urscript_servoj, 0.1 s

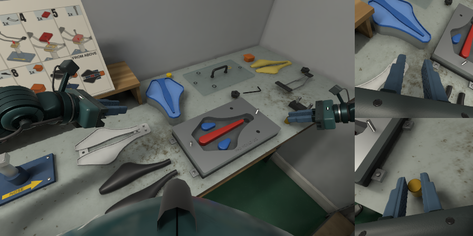R joints 47 50 -36 35 -63 78 -96, 558 -444 855, 41 71 -57, 86 -50 -1, 21. L joints 25 60 -27 133 -123 55 16, 451 162 1009, 62 -53 -57, -65 -76 1, 25. Torso joints 403. Base. Head 0 47. Camera 109 0 1331, 68 0 -73, 0 -100 0
servoj([0.8130, 0.8641, -0.6369, 0.6150, -1.0977, 1.3680, -1.6750]) # right
rq_move(207) # right
servoj([0.4397, 1.0418, -0.4790, 2.3245, -2.1452, 0.9628, 0.2715]) # left
rq_move(197) # left
set_torso([0.403])
set_base([0.000, 0.000, 0.0000])
set_head([-0.0013, 0.8195])

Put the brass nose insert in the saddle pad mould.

servoj([0.7626, 0.9494, -0.6181, 0.7990, -1.0714, 1.3355, -1.5627]) # right
rq_move(255) # right
servoj([0.4389, 1.0423, -0.4786, 2.3253, -2.1457, 0.9624, 0.2720]) # left
